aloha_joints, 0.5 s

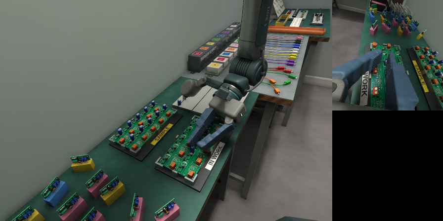R joints -2 66 115 103 59 -2, 486 224 57, 14 84 -52, 99 -16 1, 15. Torso joints 316. Base. Camera 285 518 424, 57 -57 -59, -75 -65 -9
[-0.039, 1.159, 2.006, 1.794, 1.025, -0.040, 0.17, 0.316, 0.000, 0.000, 0.000]

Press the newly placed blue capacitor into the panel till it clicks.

[-0.043, 1.179, 1.986, 1.797, 1.017, -0.038, 0.17, 0.315, 0.000, 0.000, 0.000]
